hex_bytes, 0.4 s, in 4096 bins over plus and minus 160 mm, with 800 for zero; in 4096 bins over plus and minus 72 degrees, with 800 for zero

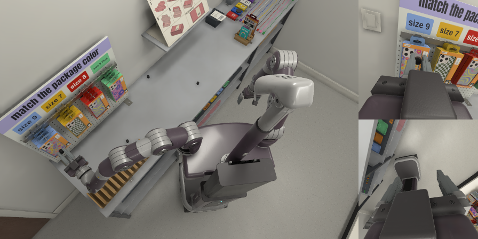R 447 1220 688, 0 100 0, 99 0 11, 94. L -539 1076 311, -74 -18 64, 66 -2 75, 18. Base. Camera 1435, 2 91 42, 100 -2 0

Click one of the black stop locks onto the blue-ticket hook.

8047FE8018008008000009307DE9BC8208E7828FFF800800800
